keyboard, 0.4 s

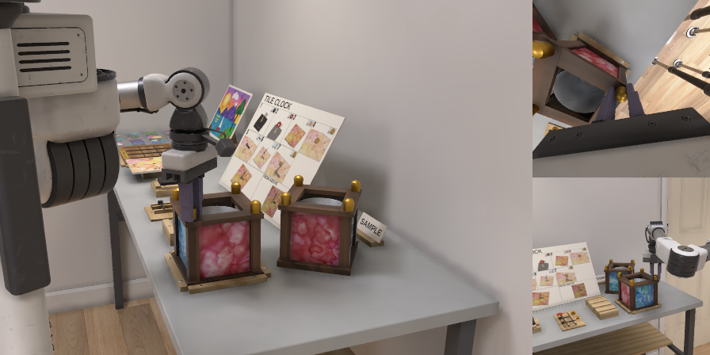R -129 355 952, 1 100 -1, -41 -1 -91, 20. Base. Camera 504, 0 29 96, 100 -1 0

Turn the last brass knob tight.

> d1 e46 x19
